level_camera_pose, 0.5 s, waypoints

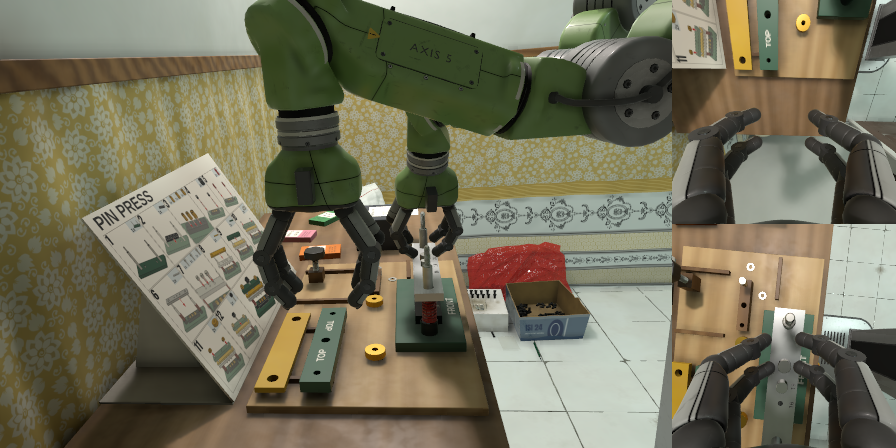R 118 298 785, -1 94 35, 100 1 0, 25, tips 18 -21 147, 18 21 147, -18 19 145, -18 -19 145. L -32 225 485, 0 100 0, 99 0 -12, 52, tips 18 34 147, 18 -34 147, -18 -34 146, -18 34 147. Base. Camera 420, -3 31 95, 100 9 0
R529575446499594535600501500025t500500500i500500500m500500500r500500500 L492556371500600500599500488052t500500500i500500500m500500500r500500500 B500500500

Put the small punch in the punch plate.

R529567446499594535600501500026m500502501r500498501 L491555364500600500599500488053t500501500
